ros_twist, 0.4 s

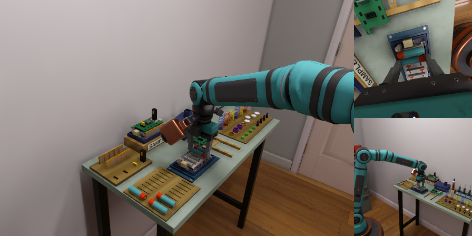R 695 -216 831, 0 0 -100, -99 -15 0, 63. Camera 201 407 1348, 63 -64 -45, -69 -72 6

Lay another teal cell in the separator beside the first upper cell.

twist: {linear: {x: -0.002, y: 0.001, z: -0.001}, angular: {x: 0.00, y: 0.00, z: 0.00}}
gripper: {position: 0.074}
